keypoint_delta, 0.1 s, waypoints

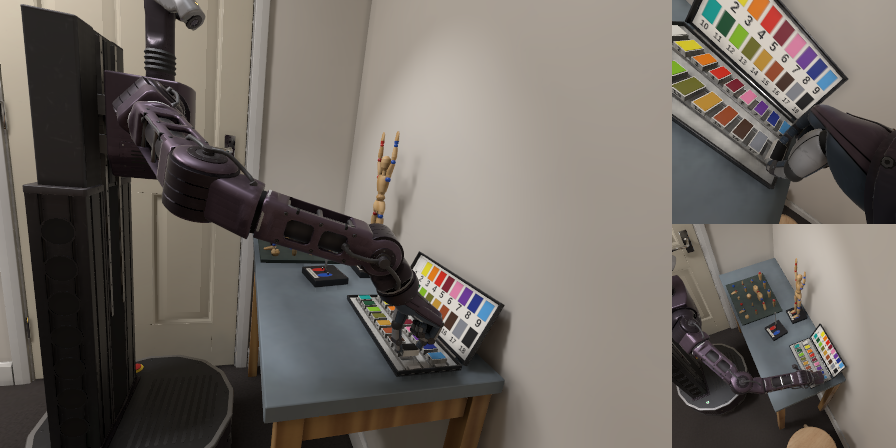R 166 306 473, 0 100 1, 96 0 28, 16, tips 13 19 105, 13 57 105, 6 38 52, -9 36 47, -18 35 43. Base. Camera 345, 3 22 97, 99 -12 0

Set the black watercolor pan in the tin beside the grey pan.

R503513502517500502489499494t501512497i501488497m500500500r500500500l500500500 B500500499
